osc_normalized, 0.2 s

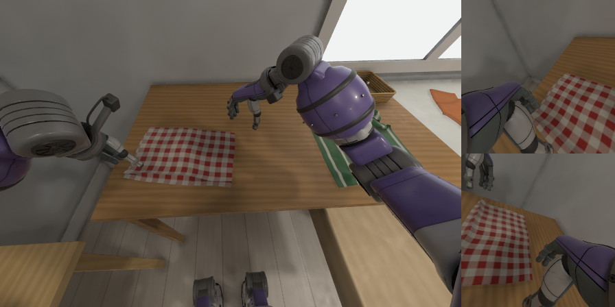R 535 -86 932, 0 0 -100, 68 73 0, 68, tips 15 5 125, 21 88 125, 4 88 125, -12 89 122. L 436 242 913, 6 -29 -96, -60 -78 19, 68, tips 15 -5 124, 21 -88 125, 4 -88 125, -13 -89 122. Base. Head -6 54. Camera 172 -8 1261, 59 -6 -81, -10 -99 0

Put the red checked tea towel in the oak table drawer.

[0.000, 0.000, 0.000, 0.000, 0.000, 0.000, -0.42, 0.000, 0.000, 0.000, 0.000, 0.000, 0.000, 0.000, 0.000, 0.000, 0.000, 0.000, 0.000, 0.010, -0.036, 0.029, 0.026, -0.003, -0.014, -0.41, 0.000, 0.000, 0.000, 0.000, 0.000, 0.000, 0.000, 0.000, 0.000, 0.000, 0.000, 0.000, 0.000, 0.000, 0.000, 0.000, 0.000]
